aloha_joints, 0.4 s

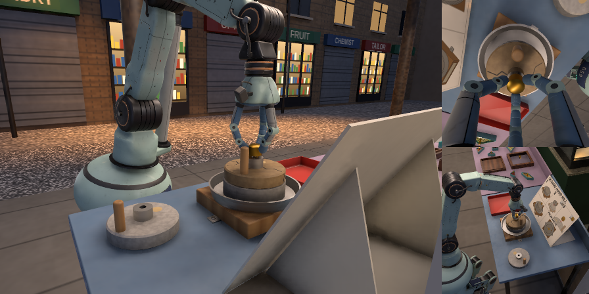R joints 18 6 101 4 62 -167, 412 -131 974, 0 0 -100, -84 54 0, 29, tips 0 -22 147, 21 11 147, -19 12 147. Torso joints 158. Base. Camera 593 -703 1118, -41 88 -24, 90 43 1
[0.318, 0.104, 1.761, 0.069, 1.087, -2.915, 0.21, 0.000, -0.022, 0.147, 0.021, 0.011, 0.147, -0.019, 0.012, 0.147, 0.158, 0.000, 0.000, 0.000]

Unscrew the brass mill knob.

[0.319, 0.101, 1.756, 0.071, 1.100, -2.129, 0.25, 0.000, -0.025, 0.147, 0.024, 0.013, 0.147, -0.021, 0.012, 0.147, 0.158, 0.000, 0.000, 0.000]
